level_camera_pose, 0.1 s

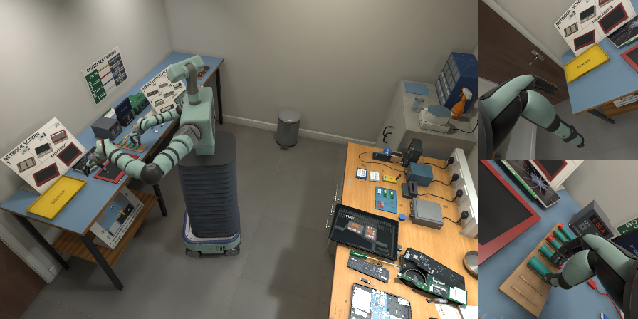R -747 1364 1585, 0 100 0, -94 0 33, 23, tips 13 22 104, 20 58 106, 5 57 105. L -724 1069 1015, 0 100 0, 100 0 3, 81, tips 13 10 103, 18 -89 104, 3 -89 105. Base. Camera 1413, -1 70 72, 100 2 0
R313841646500600500406500533023t500500500i500500500m500500500 L319767504500600500600500503081t500500500i500500500m500500500 B500500500

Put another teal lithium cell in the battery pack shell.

R313844646500600500406500533023m500499500
